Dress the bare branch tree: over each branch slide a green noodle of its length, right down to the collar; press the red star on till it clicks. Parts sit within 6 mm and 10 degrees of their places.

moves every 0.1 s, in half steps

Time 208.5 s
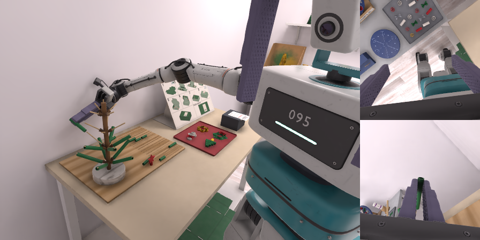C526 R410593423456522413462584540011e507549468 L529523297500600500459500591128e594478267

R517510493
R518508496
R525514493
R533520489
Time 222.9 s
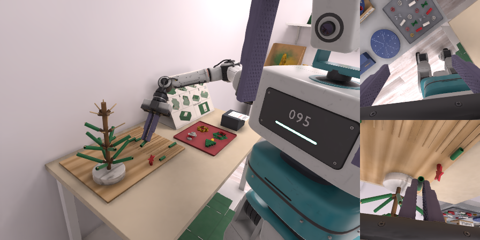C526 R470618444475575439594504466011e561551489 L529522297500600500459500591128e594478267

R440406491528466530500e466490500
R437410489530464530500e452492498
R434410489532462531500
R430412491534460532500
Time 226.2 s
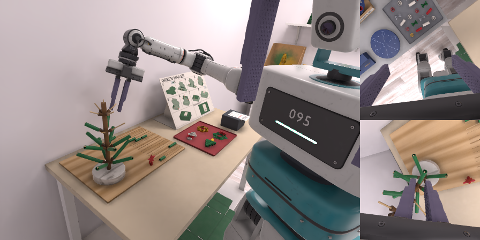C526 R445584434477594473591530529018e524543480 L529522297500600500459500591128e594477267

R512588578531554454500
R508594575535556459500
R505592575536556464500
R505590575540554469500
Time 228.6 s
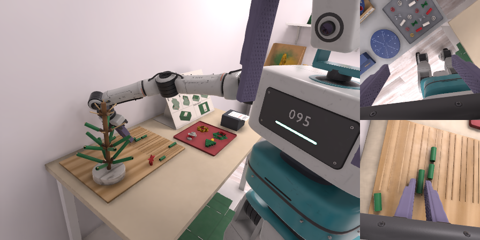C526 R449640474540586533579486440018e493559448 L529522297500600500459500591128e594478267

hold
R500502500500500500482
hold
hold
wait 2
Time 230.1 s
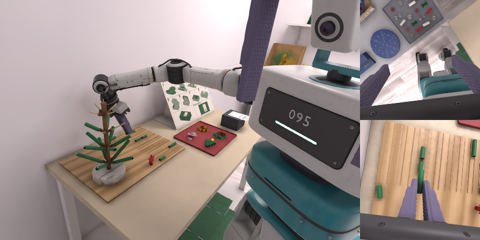C526 R450624467530592524578491438011e501550462 L529523297500600500459500591128e593478267

R525420429478510526500
R533424417478508526500
R539430409481504526500
R544438406486500522500
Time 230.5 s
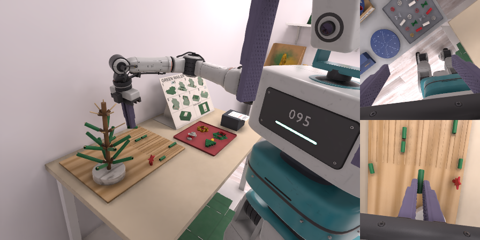C526 R457607449509599511577500436011e516545475 L529522297500600500459500591128e593478267

R546446402491494519500
R546452400495488516500
R540458398498482516500
R530462394503476517500
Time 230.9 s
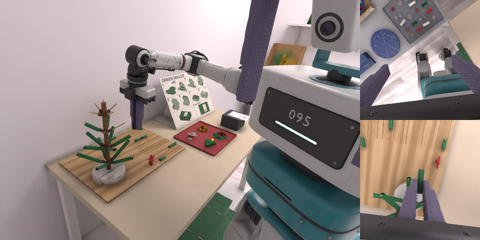C526 R466597427494599509582510444011e519544477 L529522297500600500459500591128e593478267

R514462389505470516500
R496462386508466516500e429480441
R472460388506464519500e429472434
R449456394502462524500
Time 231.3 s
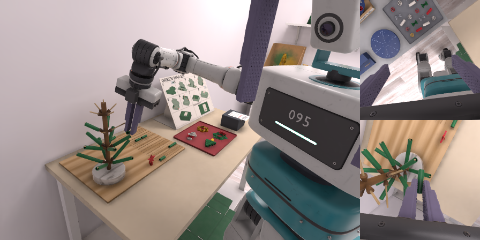C526 R463588403477597511591525468011e505540466 L529523297500600500459500591128e594478267

R431458405498464526500
R420460420494468528500
R432472448492478524500
R449486478493486517500
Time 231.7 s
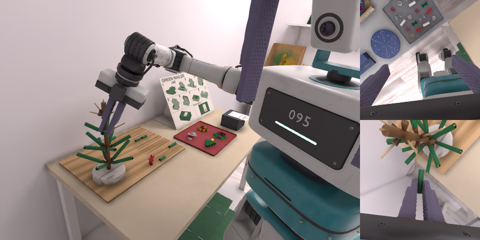C526 R449581389460592503590540485011e498538457 L529523297500600500459500591128e594478267

R471494496496492509500
hold
hold
hold
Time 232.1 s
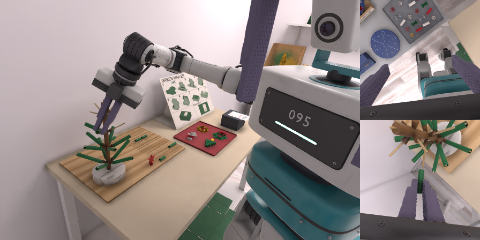C526 R445581388456590500589543488011e498538457 L529523297500600500459500591128e594478267

R500506507
R499510514
R500510517
R499512519
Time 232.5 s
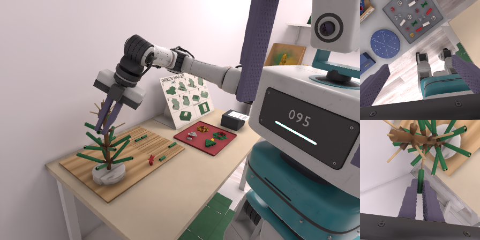C526 R445582391456590500589543487011e500539459 L529522297500600500459500591128e594478267

R494518528
R495522538
R495522541
R494520535500502500511
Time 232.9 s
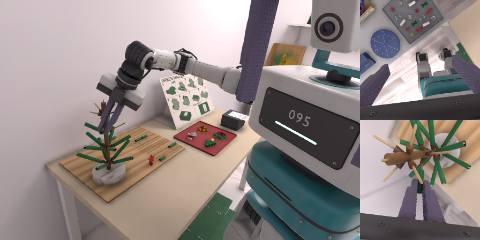C526 R444587399456590500589543487011e504541465 L529522298500600500459500591128e594478267

R496512519
R498504506500500500500
hold
hold
hold
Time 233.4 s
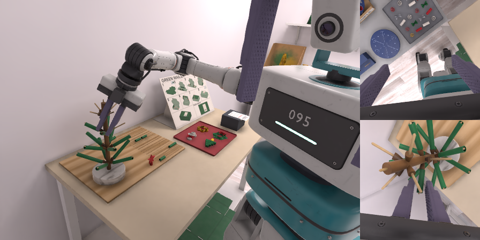C526 R444588401456590500589543487022e506542467 L529522297500600500459500591128e594478267

R506492499
R512484497500498500500
R535478486502490497500
R560484479502480494500
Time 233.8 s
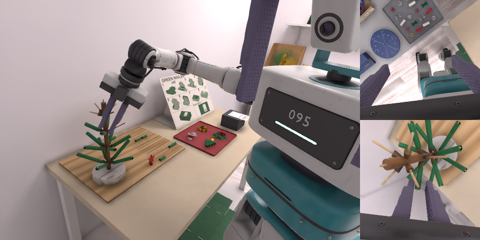C526 R448585399457590499590542490022e506541467 L529523297500600500459500591128e594478267

R575512502497484490500
R581544539493494490500
R573558570488506489500
R559560585485514489500
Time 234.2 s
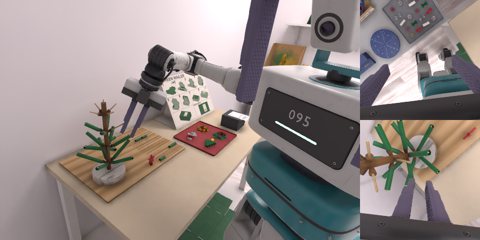C526 R464592406463593493593536493022e520544478 L529523298500600500459500591128e593478267

R551558589485520489500
R549554592487522491500e629514547 Le500500500
R545552597487522491500e631514534
R543550598484524491500e630512518
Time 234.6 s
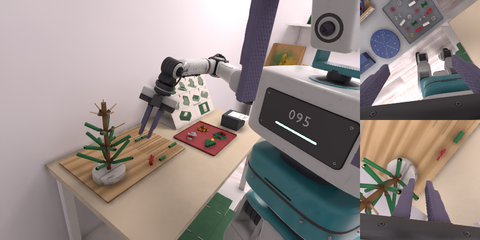C526 R474603423467594488593530477022e549546488 L529523297500600500459500591128e593478267

R544550599485524489500e619506507
R545546597487524491500e607504496
R547546598488524489500e596510491
R548544597485524489500
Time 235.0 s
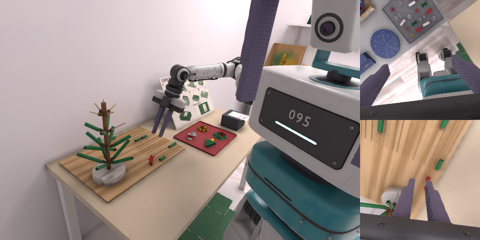C526 R485615448472594483588518456022e574548488 L529522297500600500459500591128e593478267

R552544595485522487500
R555544592487518488500e556504484
R556550580488514489500e546516484
R553556563488512489500
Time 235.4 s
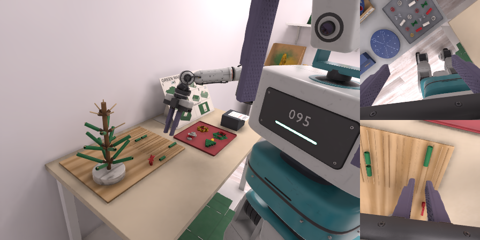C526 R496624465476594476582507443022e587550484 L529522297500600500459500591128e593478267

R536550539
R515538516498502496500
R505520504
R500506500
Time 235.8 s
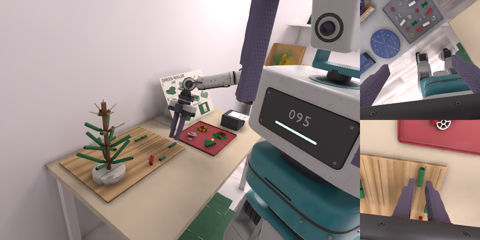C526 R502634472479594472580500440022e589552483 L529523297500600500459500591128e594478267

hold
R500500500
R500502500
R500512500
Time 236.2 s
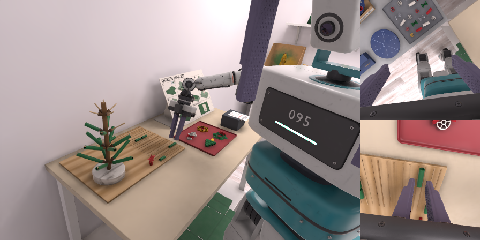C526 R502634472480594473580500440022e589552483 L529522297500600500459500591128e594478267

R500522500e496498502
R500528500e489488505
R502528501e489490505
R500522500e492494504
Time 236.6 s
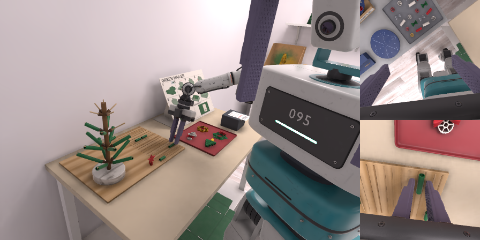C526 R502639472480594473580500440022e587551484 L529522297500600500459500591128e594477267

R501514498e499498502
Re500500500
hold
hold
R499500502500500500478
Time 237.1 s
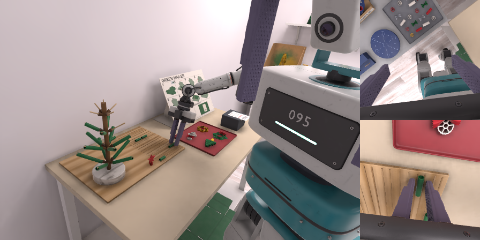C526 R502641472480594473580500440022e586550485 L529523297500600500459500591128e593478267

hold
R500500500
hold
hold
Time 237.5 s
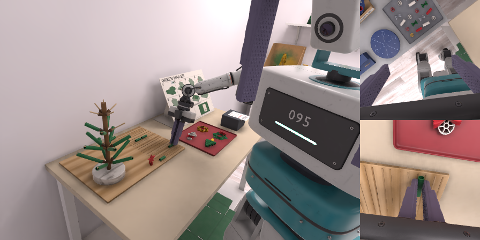C526 R502641472480594473580500440011e586550485 L529523297500600500459500591128e593478267

hold
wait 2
R500490500
R498474496498502499500
R488448479489510495500
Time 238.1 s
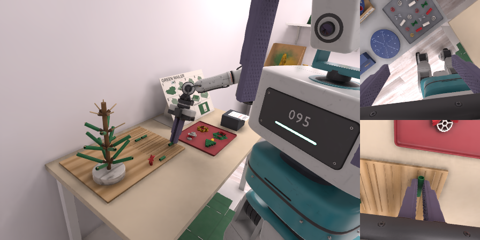C526 R502638472480594472579499439011e586549484 L529522297500600500459500591128e593478267

R476426458477522488500e484496505
R462420433461534479500
R450420416452544470500
R443422409448550462500
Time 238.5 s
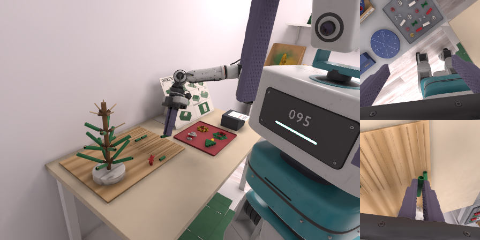C526 R493619456485585450555465424011e579548487 L529523297500600500459500591128e594478267

R445422408450552456500
R447418412451550452500e433502508
R449414414453546449500e439502505
R448412415454542447500e432496502
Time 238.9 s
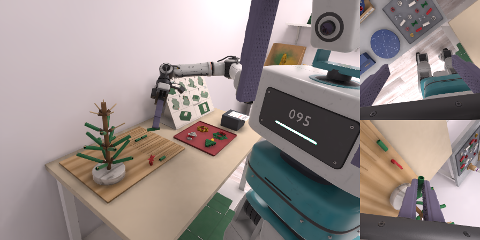C526 R481601437491567426507426433011e564547489 L529523297500600500459500591128e594478267

R451412415455538443500e434496499
R450416416457532444500e434498496
R449424424459526448500
R455448443468516462500
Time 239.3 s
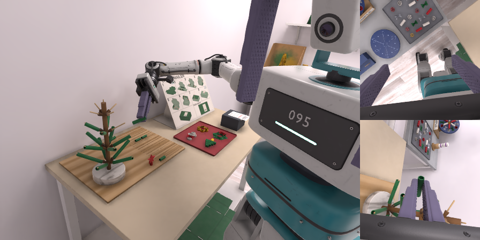C526 R470584420495543410462416461011e549546488 L529523297500600500459500591128e594478267

R467472464481508479500
R483490483491504491500
R495498496
R500500503500502500500
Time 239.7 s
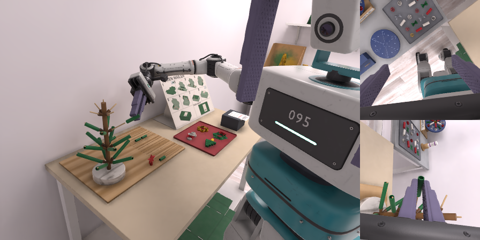C526 R466581417496538408456416468011e543546487 L529522297500600500459500591128e593478267

hold
R500502500
R494506498
R488508496
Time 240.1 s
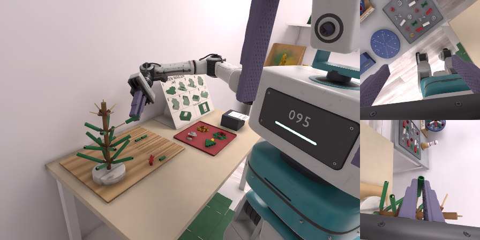C526 R465582417495538408456416468011e543546487 L529522297500600500459500591128e593478267

R485510497
R482510497
R472516497
R462524495
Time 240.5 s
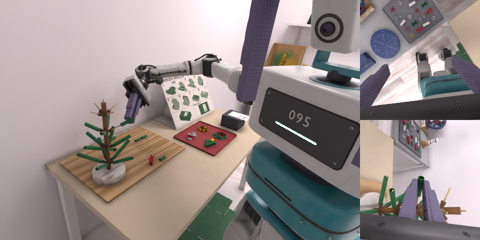C526 R461584416495538408456416468011e538546486 L529522297500600500459500591128e593478267

R460524493
R465520494500502500511
R480512498
hold
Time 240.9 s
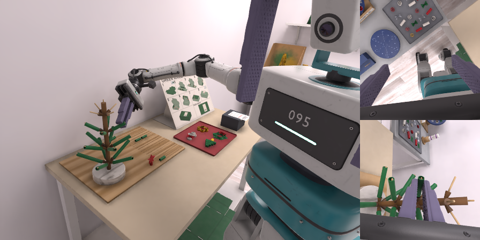C526 R454589415495538408456416468011e531546483 L529523297500600500459500591128e594478267

hold
hold
hold
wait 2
R500496507
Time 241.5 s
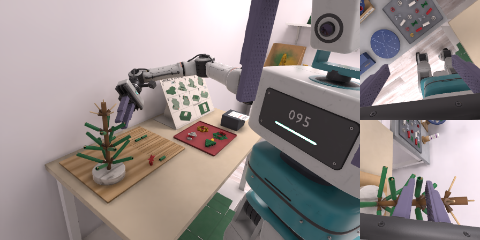C526 R454589415495538408456416468022e531546483 L529522297500600500459500591128e593478267

R500496520502498501500
R501508546509496514500
R504524570519492531500
R506548584530484547500
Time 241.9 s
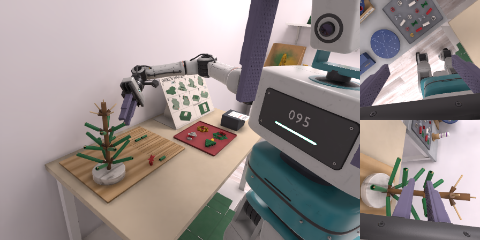C526 R455592427492547412471414457022e533546484 L529523297500600500459500591128e593478267

R505568588538478557500
R503576588541472562500
R503576588543466563500e529508508 Le500498500
R504572590544462562500
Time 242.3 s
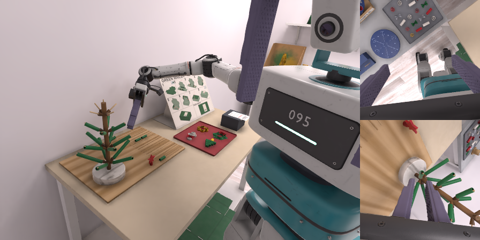C526 R456606444485565425515427433022e539547486 L529523297500600500459500591128e593478267

R505568592544460559500
R505568595547458554500
R503566594550456551500
R503566591550458544500
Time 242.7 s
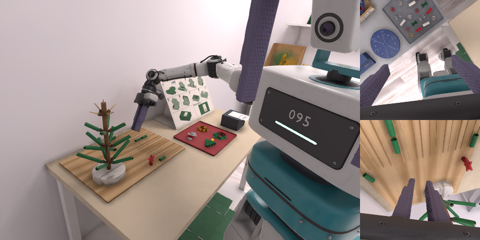C526 R457623467474581448565475429022e545547488 L529523297500600500459500591128e594478267

R503562581546464536500
R503550557532476524500e513510502
R500536530518488513500
R499520512508496506500
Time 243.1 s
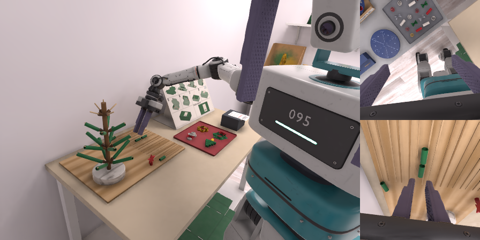C526 R458633478468586461578500437022e548549488 L529522297500600500459500591128e594478267

hold
hold
hold
R500512500
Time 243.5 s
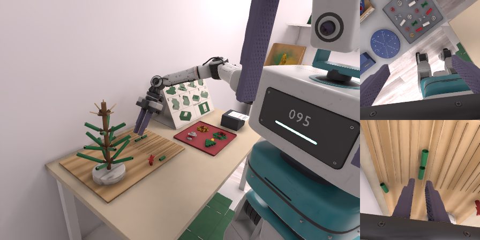C526 R458633478468587461578501437022e548548488 L529523297500600500459500591128e594478267

R500524500498500499500
R500528500
R500528500
R500520500
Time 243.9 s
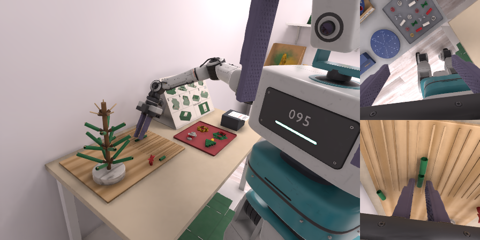C526 R458640478469587461578500437022e545549488 L529523297500600500459500591128e594478267

R500512500
R500506500
hold
hold
R500500500500500500478
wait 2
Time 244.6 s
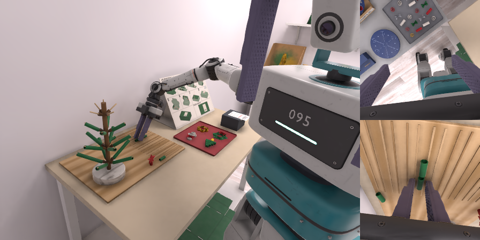C526 R458641478469587461578500437022e545549487 L529523297500600500459500591128e594478267

hold
hold
hold
hold
hold
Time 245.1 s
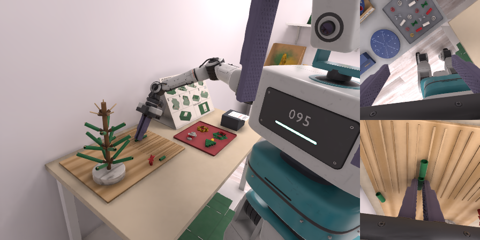C526 R458641478469587461578500437011e545549487 L529523297500600500459500591128e594478267

R500490500
R498478499
R494454491504494501500
R488432479509486501500
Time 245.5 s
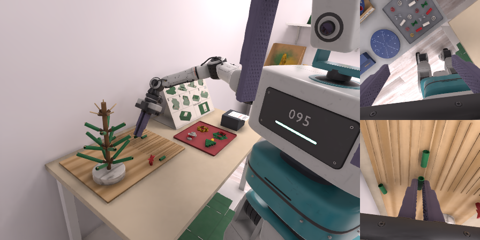C526 R457635477469587461579501439011e546548488 L529522298500600500459500591128e594478267

R479420460518474503500
R468420445524462505500e476496495
R461424437526454504500
R458426435528450506500
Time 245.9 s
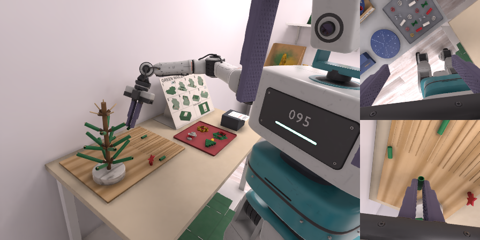C526 R450616464477593470594513467011e542546487 L529523297500600500459500591128e594478267

R458426435528446506500
R459424438526444504500
R460422439525442503500
R460420439523440502500
